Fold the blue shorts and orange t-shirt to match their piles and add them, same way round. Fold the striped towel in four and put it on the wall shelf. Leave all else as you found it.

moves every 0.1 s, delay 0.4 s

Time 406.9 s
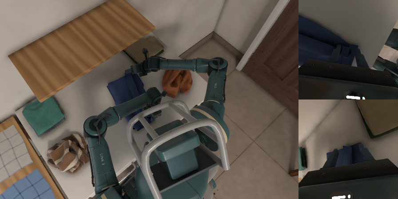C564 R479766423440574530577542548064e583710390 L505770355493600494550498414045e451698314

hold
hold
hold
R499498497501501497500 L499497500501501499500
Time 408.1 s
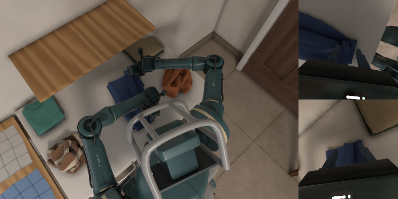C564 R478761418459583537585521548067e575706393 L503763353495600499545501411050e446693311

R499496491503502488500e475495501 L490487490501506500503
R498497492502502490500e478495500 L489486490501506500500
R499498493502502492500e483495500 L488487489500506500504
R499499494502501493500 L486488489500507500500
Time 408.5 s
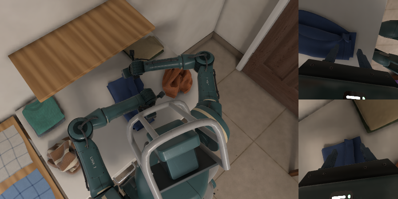C564 R477758413479587543589499546070e563703394 L499757350496600502538504408056e439689308

R500500494501501494500 L486488488500507500503
R500499494500501495500 L485487488500507501500
R500501494500501495500 L482488487500508502504
R500502495500502496500 L480488487500509502500
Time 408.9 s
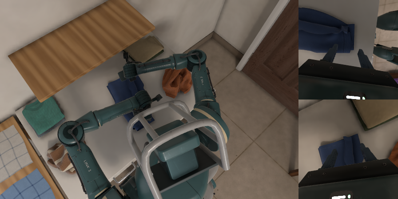C564 R476757410491588547589486543070e555701394 L494751345496600504529505404063e432686303

R500502495500502496500 L478488486500509502505
R500502495500501496500 L476489486500510503500
R500502496501501496500 L474489486500510504504
R500503496501501496500 L472489485500511505500e483488478
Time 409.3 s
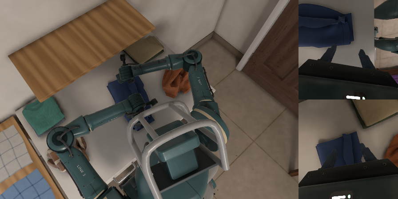C564 R476757408498588547589479542070e550701394 L486745340495600505517506402070e425683297

R500503496500501496500 L471488484501512505505
R500504496500501497500 L469489484501512505500
R501505496500501497500 L467490484501512506505
R501505497500501497500 L466489484501513507500
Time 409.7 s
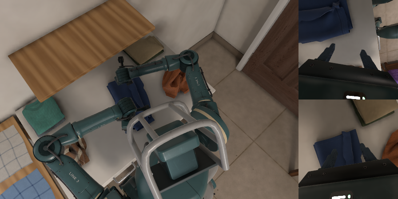C564 R476758406505588548588474540070e547701393 L475740333490599507501507400079e418679288

R500505497500501497500 L465489483501514507506
R500506497500501498500 L463489483501514507500
R500506497500501498500 L461489482500515508506
R500507497500502498500 L459489482500515508500
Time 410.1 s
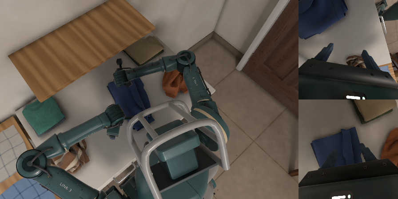C564 R477760404510588547587469539070e544701393 L460735326483598512481508402089e410676275

R500509498 L459490481501515508506
R500510498 L457490481501516509500
R501509499500501500500 L458490481501516509503e497504449
R501507499 L466492484500513508500e499505458
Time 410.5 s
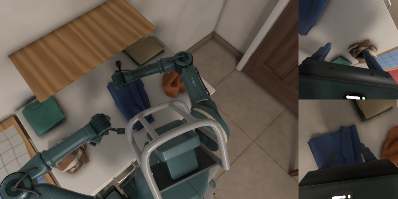C564 R477763403514587547587466537070e541703392 L444731319476595517459506409101e403676257

R500506500500501500500 L476495488500509506500e500507470
R500504500 L487498494500505503500e500505483
hold
hold
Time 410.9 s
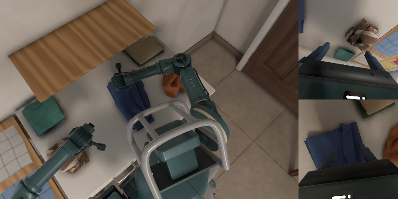C564 R477767402515587547587466536070e541705392 L426727311469592525439501421110e400679235

L500500501
hold
R500502500 L500500500
R500504500
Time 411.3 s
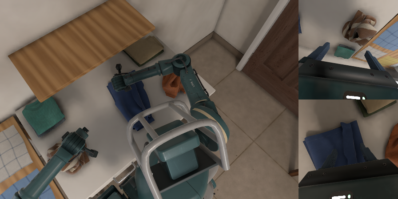C564 R477768402515587547587466535070e540705392 L423726310468591527436500423110e401680231

R500504500
R500504500
R500504500
R500504500
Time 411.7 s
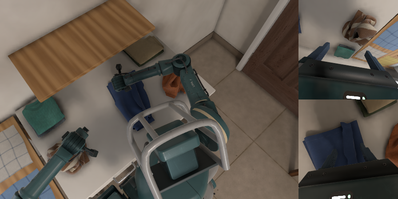C564 R477769402515587547587466535070e540706392 L423726310468591527436500423110e401680231

R500504500
R500504500
R499504500
R499505500
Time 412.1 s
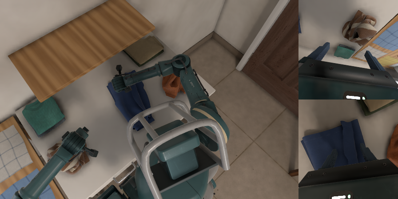C564 R477770402515587547587466535070e540706392 L423726310468591527436500423110e401680231

R500505500
R501499500
hold
hold
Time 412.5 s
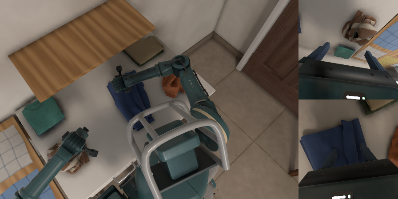C564 R477772402515587547587466535070e540707391 L423726310468591527436500423110e401680231

hold
hold
hold
R502499501500500499500
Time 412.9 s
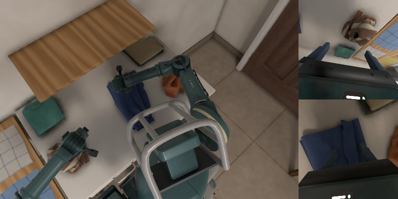C564 R477771402515587547587466535070e540707392 L423726310468591527436500423110e401680231

R505498502
R509499504
R511499505
R512500506
R512500506
R512500506
R513499506
